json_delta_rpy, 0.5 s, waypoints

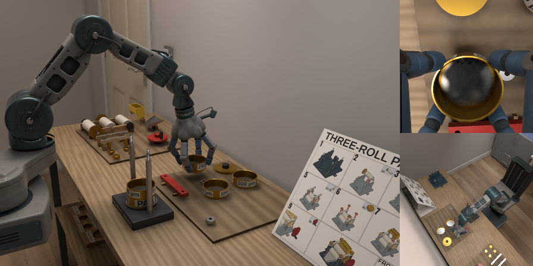R 635 86 74, 19 -1 -98, -73 -67 -14, 75, tips 0 -45 157, 47 0 157, 0 49 157, -47 0 157. Base. Camera 77 -904 562, 48 82 -33, 87 -50 1

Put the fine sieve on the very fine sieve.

{"arm": {"position": {"x": -80.1, "y": -35.8, "z": 164.5}, "rotation": {"roll": -6.0, "pitch": -15.4, "yaw": 1.9}, "grip": 0.38, "thumb": {"thumb_x": 0.0, "thumb_y": 15.0, "thumb_z": -3.9}, "index": {"index_x": -24.4, "index_y": 0.0, "index_z": -6.6}, "middle": {"middle_x": 0.0, "middle_y": -24.7, "middle_z": -6.6}, "ring": {"ring_x": 24.4, "ring_y": 0.0, "ring_z": -6.8}}}
